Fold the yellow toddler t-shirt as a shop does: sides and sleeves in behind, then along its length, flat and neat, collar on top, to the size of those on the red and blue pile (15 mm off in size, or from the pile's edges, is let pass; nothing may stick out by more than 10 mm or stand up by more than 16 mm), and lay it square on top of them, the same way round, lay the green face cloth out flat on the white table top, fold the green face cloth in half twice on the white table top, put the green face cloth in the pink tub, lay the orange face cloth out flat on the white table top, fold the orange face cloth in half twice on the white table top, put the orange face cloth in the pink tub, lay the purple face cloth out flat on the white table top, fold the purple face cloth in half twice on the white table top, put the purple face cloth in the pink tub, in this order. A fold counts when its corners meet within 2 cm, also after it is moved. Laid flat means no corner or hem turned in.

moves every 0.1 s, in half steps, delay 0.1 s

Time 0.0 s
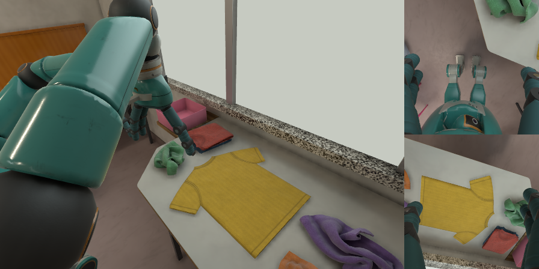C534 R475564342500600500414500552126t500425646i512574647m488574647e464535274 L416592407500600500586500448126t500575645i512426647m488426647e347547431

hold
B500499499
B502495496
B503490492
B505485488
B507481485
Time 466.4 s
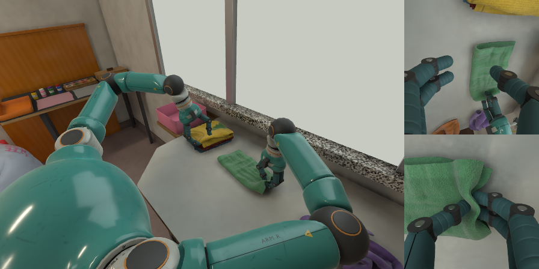C534 R549643380495600507554509416002t500490643i512509645m488510645e553591301 L492616419535593496581472552047t500533645i512468647m488469646e403567452

R495464507496500499500
R494462509496500497500
R494460511
R491460513498500498500
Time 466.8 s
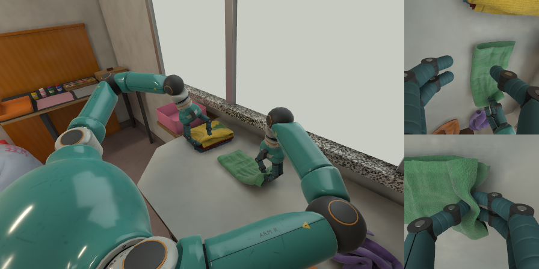C534 R548635382496600505554506416002t500490643i512509645m488510645e553588304 L492616419535593496581472552047t500533645i512468647m488469646e403567452

R489458516496500497500
R486456520
R486456522496500499500
R485458524496500497500
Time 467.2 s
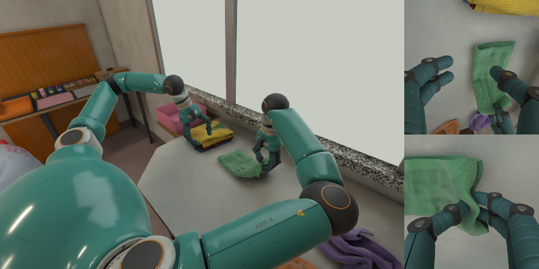C534 R545626385498600503554504416002t500490643i512509645m488510645e551583310 L492616419535593496581472552047t500533645i512468647m488469646e403567452

R485458526e484466531
R485458526498500498500e482460529 Le498496500
R483460525t500506498e480458529 Le498498500
R483464525e480464531
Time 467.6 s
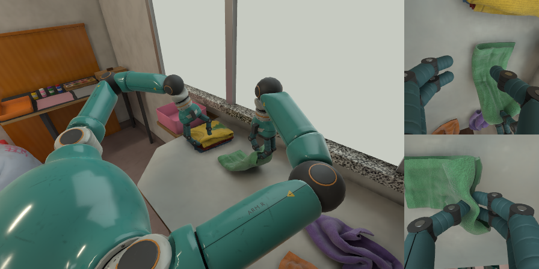C534 R542616390500600501554501416002t500490643i512509645m488510645e547576317 L492616419536593496581471552047t500533645i512468647m488469646e403566451

R485462526
R483466525t500506497i500494498m500496499e478470526
R483470525i500493498e477466524
R485472526
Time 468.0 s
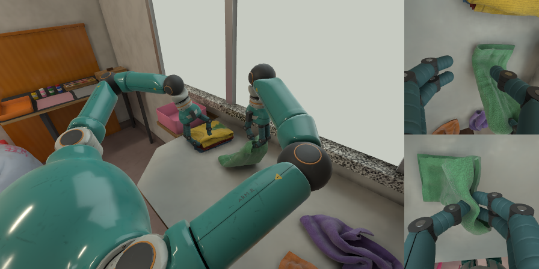C534 R538608396500600501554501416002t500491644i512509645m488510645e543568322 L492616419535593496581472552047t500533645i512468647m488469646e403566451

R485472524t500507497
R486476522
R488480520m500495498
R491484516
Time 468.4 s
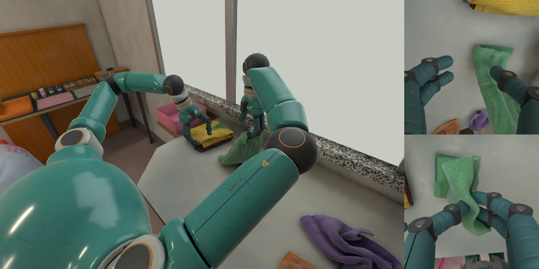C534 R535602401500600501554501416002t500490644i512508646m488510645e538564328 L492616419536593496581472552047t500533645i512468647m488469646e403566451

R494492509
hold
R500500500
hold
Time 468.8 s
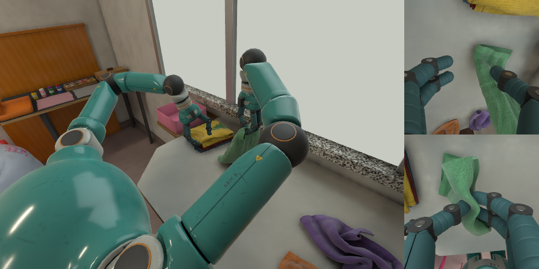C534 R534600403500600501554501416002t500490644i512508646m488510645e535563330 L492616419536593496581472552047t500533645i512468647m488469646e403566451

hold
hold
hold
hold
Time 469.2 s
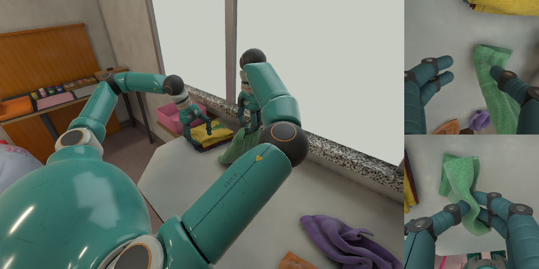C534 R534600403500600501554501416002t500490644i512508646m488510645e535563330 L492616419536593496581472552047t500533645i512468647m488469646e403566451

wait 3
R501506494498502500500
R501510486498504500500
R502514480500508500500
R502514478500510502500
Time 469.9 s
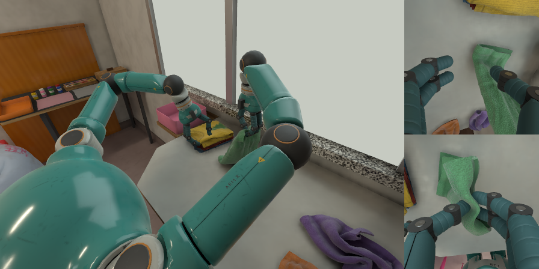C534 R534602401500600500552500414002t500490644i512508646m488510645e536563329 L492616419536593496581472552047t500533645i512468647m488469646e403566451

R503518476500510502500
R503520474500510500500
R503522474500512500500
R503522474500512500500
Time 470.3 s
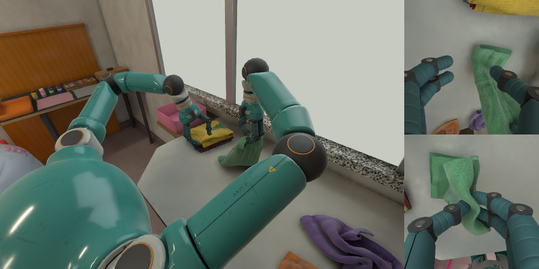C534 R534606396500600501545501411002t500490644i512508646m488510645e541565324 L492616419536593496581472552047t500533645i512468647m488469646e403566451

R503524474500512500500
R503526474500512500500
R503526476500510502500
R503528476498508502500
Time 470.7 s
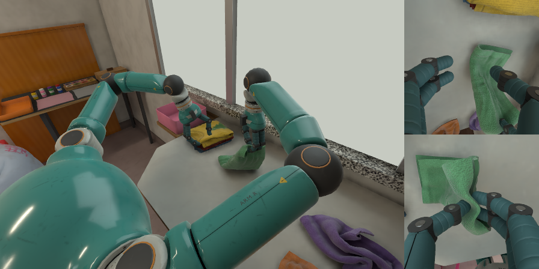C534 R535611390500600501537501407001t500490644i512508645m488509645e545568317 L492616419536593496581472552047t500533645i512468647m488469646e403566451

R502526478498506500500
R502526480500506500500
R502524480500506500500
R502522482500506500500
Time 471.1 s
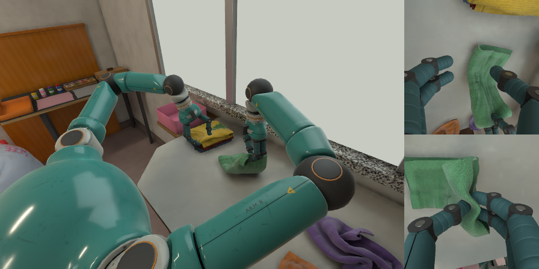C534 R536617385500600500532500405001t500490644i512508645m488509645e548571313 L492616419536593496581472552047t500533645i512468647m488469646e403566451

R501520486500504500500
R500518490500504500500
hold
R502502498
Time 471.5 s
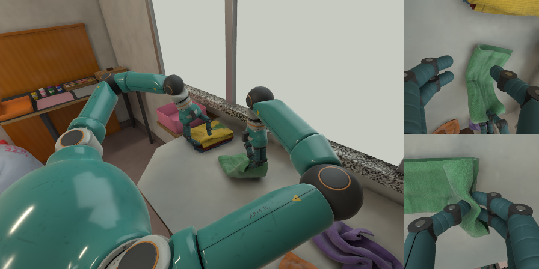C534 R536621383500600501529501404001t500490644i512508645m488509645e550573309 L492616419536593496581472552047t500533645i512468647m488469646e403566451

hold
R500500500
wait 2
R499498506
R495498513
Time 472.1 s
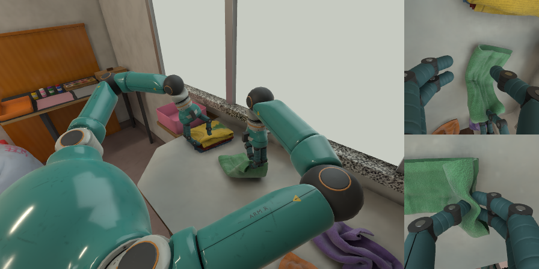C534 R536621383500600501529501404001t500490644i512508645m488509645e550573309 L492616419536593496581472552047t500533645i512468647m488469646e403566451

R493498517
R493498517
R494496519
R494498519500502500500
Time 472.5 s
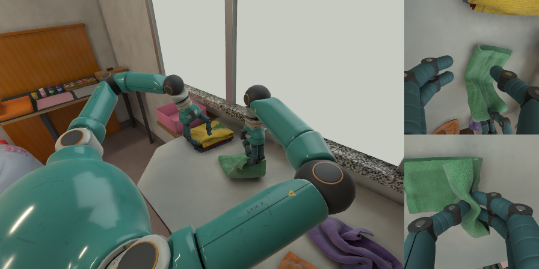C534 R535621386500600501529500404001t500490644i512508645m488509645e548573312 L492616419535593496581472552047t500533645i512468647m488469646e403566451

R492500519
R492500519
R492500519
R492504519
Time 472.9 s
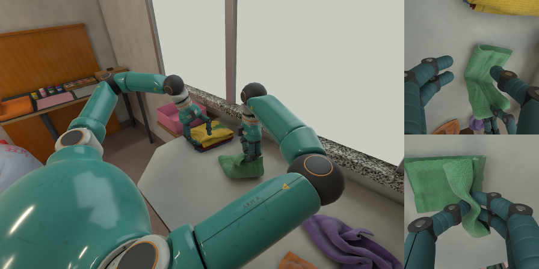C534 R533621391500600500528500404001t500490644i512508645m488509645e547573316 L492616419535593496581472552047t500533645i512468647m488469646e403566451

R493512517
R495518515
R495522515
R493524515
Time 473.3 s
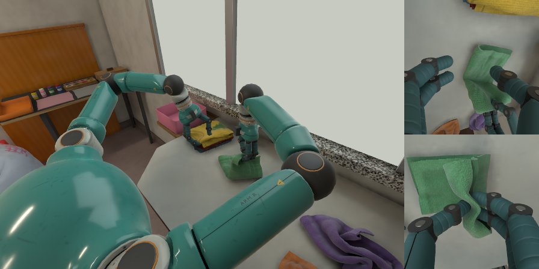C534 R531624394500600500528500404001t500490644i512508645m488509645e545574320 L492616419535593496581472552047t500533645i512468647m488469646e403566451

R495524513
R495520513
R495518513
R495518513
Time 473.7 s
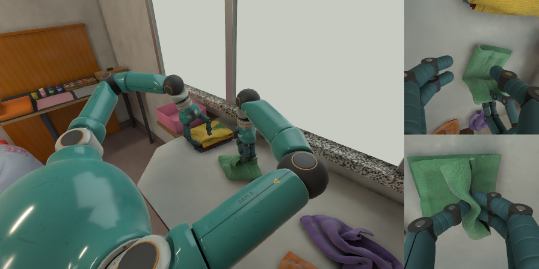C534 R530628397500600500528500404001t500490644i512508645m488509645e544576323 L492616419535593496581472552047t500533645i512468647m488469646e403566451

R498516512
R498514510
R498512508
R498510508
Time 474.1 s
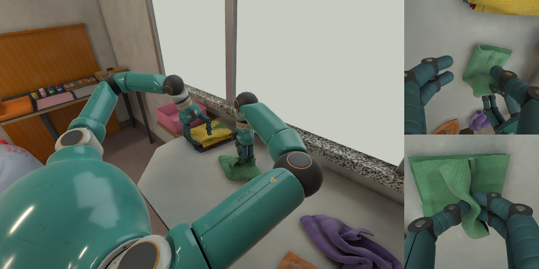C534 R530632400500600500528500404001t500490644i512508645m488509645e543578325 L492616419536593496581472552047t500533645i512468647m488469646e403566451

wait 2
R500500500
hold
R500500498
R501496494
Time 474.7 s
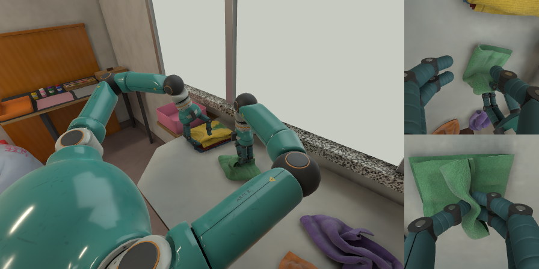C534 R529633400500600501528500404001t500490644i512508645m488509645e543579326 L492616419536593496581472552047t500533645i512468647m488469646e403566451

R502490490
R503486486
R505486483
R506488481
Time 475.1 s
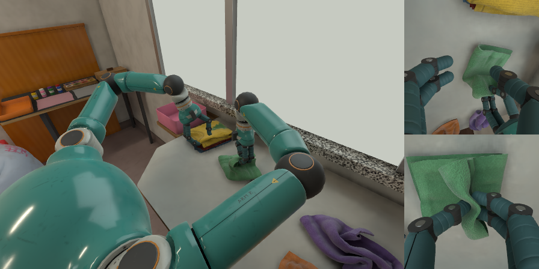C534 R530631398500600501528501404001t500490644i512508645m488509645e544578324 L492616419536593496581472552047t500533645i512468647m488469646e403566451

R506490479
R507490477
R507494475e511486476
R507496473e511490474 Le498494500
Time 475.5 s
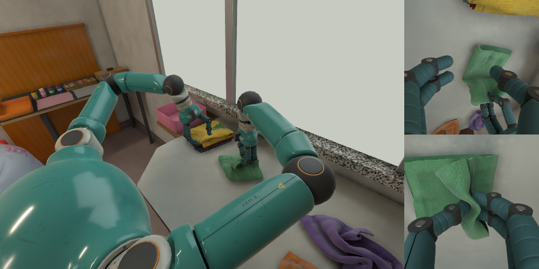C534 R531628393500600501528501404001t500490644i512508645m488509645e546577320 L492616419536593496581472552047t500533645i512468647m488469646e403566451

R508498471
R508498469
R507502467
R506498469
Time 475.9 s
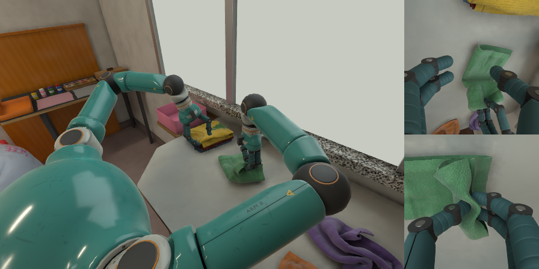C534 R533628387500600501528501404001t500490644i512508645m488509645e548576314 L492616419536593496581472552047t500533645i512468647m488469646e403566451

R508500471
R507506473502500502500
R507512475
R507518475502500502500
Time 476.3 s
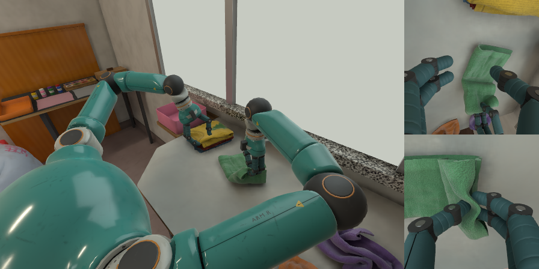C534 R535629380499600501528502404001t500490644i512508645m488509645e551576307 L492616419536593496581472552047t500533645i512468647m488469646e403566451

R507524477504500503500
R506526479504500503500
R506526481504500503500
R504526482
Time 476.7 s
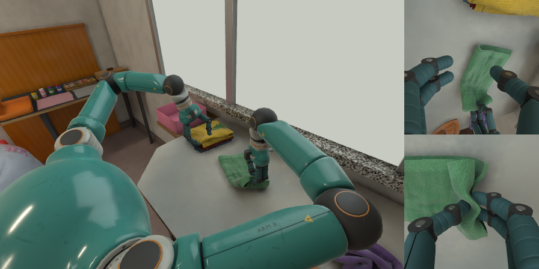C534 R536634375497600504528504404001t500490644i512508645m488509645e553579300 L492616419536593496581472552047t500533645i512468647m488469646e403566451

R503524484502500502500
R505522487
R504522489
R502522490502500500500
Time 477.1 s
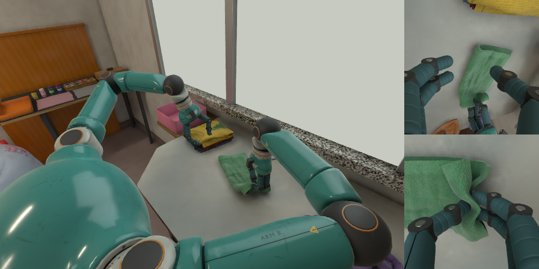C534 R537639372496600505528506404001t500490644i512508645m488509645e554581296 L492616419536593496581472552047t500533645i512468647m488469646e403566451

R504520493
R504516493
R501514494
R501508496
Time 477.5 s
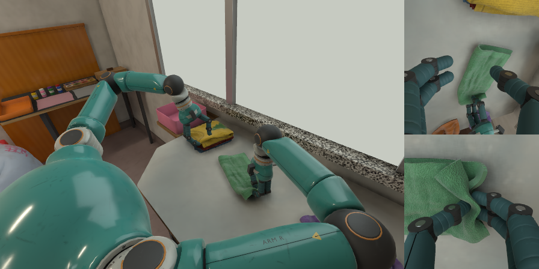C534 R537643370496600506528507404001t500490644i512508645m488509645e555583293 L492616419536593496581472552047t500533645i512468647m488469646e403566451

hold
R500502500
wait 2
R500500500
R500500498t500506498i500495498m500497499
R501502496t500502499i500499499m500500501
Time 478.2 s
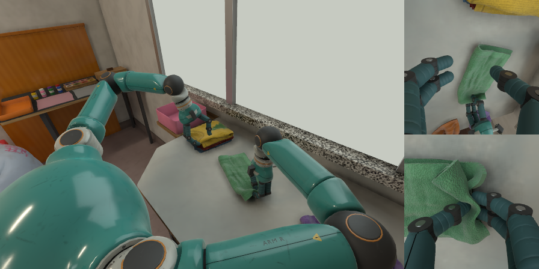C534 R538644370496600506528507404001t500490644i512508645m488509645e555584293 L492616419536593496581472552047t500533645i512468647m488469646e403566451

R501504494t500494501i500506501m500506501
R503504495t500492501i500508501m500507501
R503502495t500489502i500511501m500509501
R501500494t500490502
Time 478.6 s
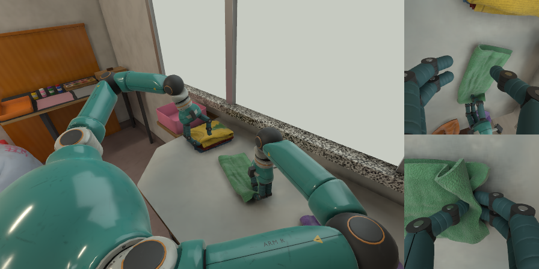C534 R538644369496600506528507404009t500487644i512512646m488513646e555584292 L492616419536593496581472552047t500533645i512468647m488469646e403566451

R501500494t500489501i500507500m500506500
R501500494t500491501m500504500
R501500494t500490500i500505500m500505500
R501500494m500504500
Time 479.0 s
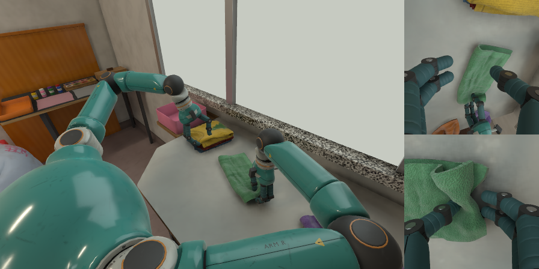C534 R538644368496600506528507404029t500475646i512521646m488521646e555584291 L492616419536593496581472552047t500533645i512468647m488469646e403566451

R501500494t500492499i500505500m500506500
R503500495i500504500m500504500
R503500495t500494499i500506500m500506500
R501500494t500499500i500504500m500504500
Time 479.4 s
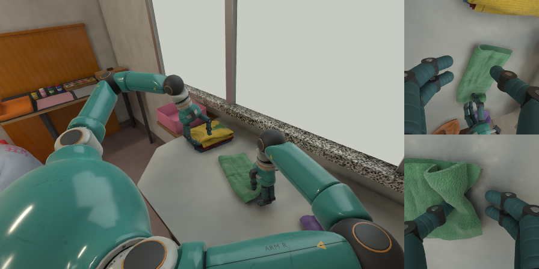C534 R539644366496600506528507404043t500467645i512526647m488526647e555584289 L492616419536593496581472552047t500533645i512468647m488469646e403566451

R501500494i500506500m500505500
R503500495i500504500m500504500
R501500494t500498501i500505500m500505500
R501500494i500504500m500504500
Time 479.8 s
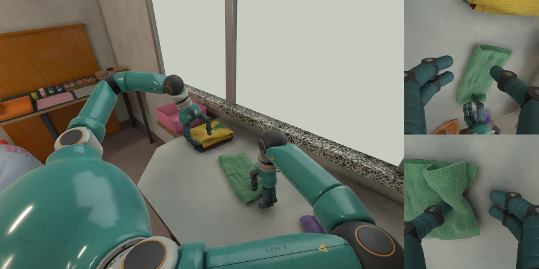C534 R539644365496600506528507404049t500465645i512532647m488531647e555584288 L492616419536593496581472552047t500533645i512468647m488469646e403566451

R501500494t500496500i500506500m500506500
R501500494
R501500494t500494500i500506500m500506500
R503500495t500496500
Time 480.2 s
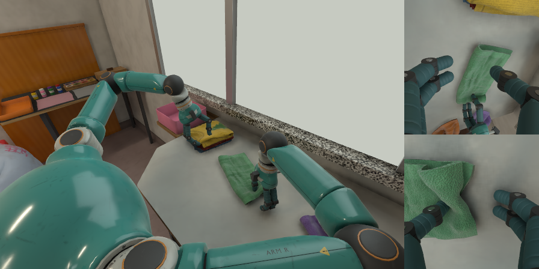C534 R539644364496600506528507404058t500462645i512537647m488537647e555584286 L492616419536593496581472552047t500533645i512468647m488469646e403566451

Re499490494
R500500498
hold
hold
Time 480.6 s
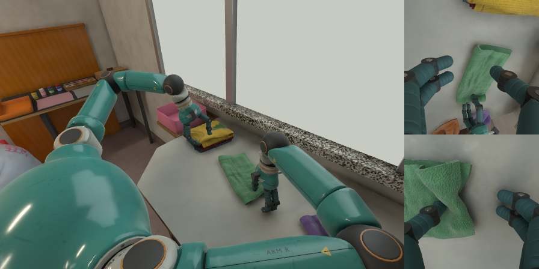C534 R540644363496600506528507404066t500458645i512541647m488541647e555582286 L492616419536593496581471552047t500533645i512468647m488469646e403565451

hold
R500500500
hold
hold
